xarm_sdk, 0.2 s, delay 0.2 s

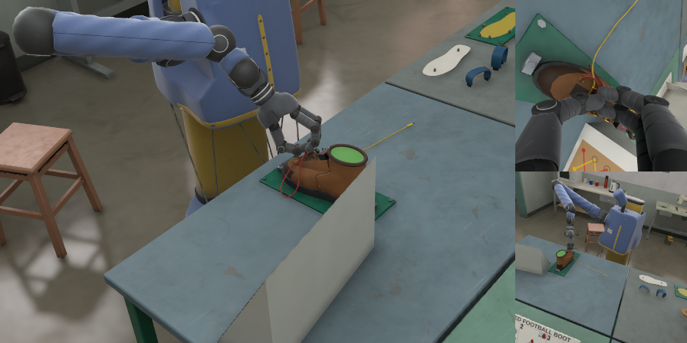R 706 -132 911, 44 42 -79, 48 64 60, 0, tips 0 -7 158, 15 4 159, -15 4 160. Base. Camera 1942 -880 1911, -73 35 -59, 49 87 -9
arm.set_servo_cartesian([706.3, -132.0, 910.9, 142.7, 4.9, 139.7])
arm.set_gripper_position(0)
arm.move_thumb(0.0, -6.6, 157.8)
arm.move_index(15.2, 4.3, 159.2)
arm.move_middle(-15.2, 4.2, 159.6)
base.move(0.0, 0.0, 0.0)

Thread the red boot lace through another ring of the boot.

arm.set_servo_cartesian([705.3, -141.4, 913.7, 142.7, 5.2, 140.2])
arm.move_thumb(0.0, -0.8, 153.6)
arm.move_index(15.2, -0.4, 156.4)
arm.move_middle(-15.2, -1.0, 156.3)
base.move(0.0, 0.1, 0.0)
